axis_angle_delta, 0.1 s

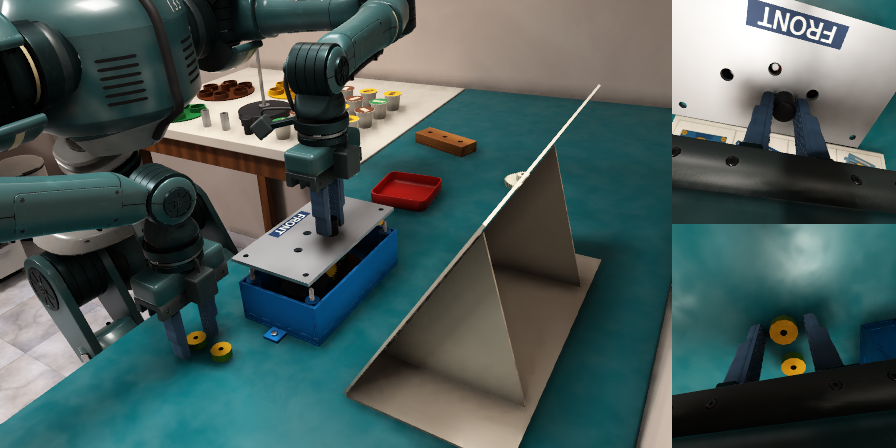R 318 -186 16, -1 1 -100, 1 100 1, 40. L 413 4 116, 0 0 -100, 0 100 0, 21. Base. Camera 806 -548 487, -50 72 -49, 84 54 -7

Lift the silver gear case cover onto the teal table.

right position: 0.0 0.0 0.0; rotation: -0.12 0.36 0.93 0.1
left position: -3.9 0.0 1.3; rotation: -0.64 0.51 0.58 0.1; gripper: 1.3
base: 0.0 0.0 0.0
